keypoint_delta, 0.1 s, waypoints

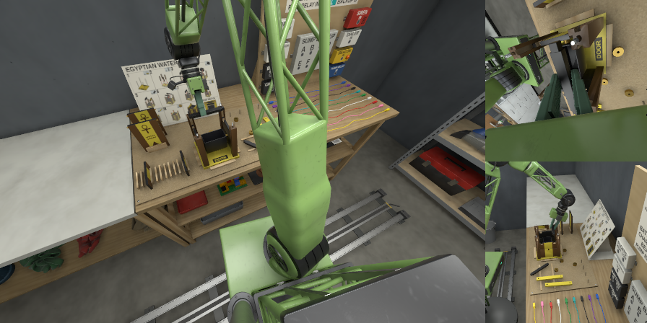R -158 416 535, 17 90 -39, -36 43 83, 20. Camera 599, 0 81 59, 100 0 0

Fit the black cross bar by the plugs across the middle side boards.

R500530499493508518507492485
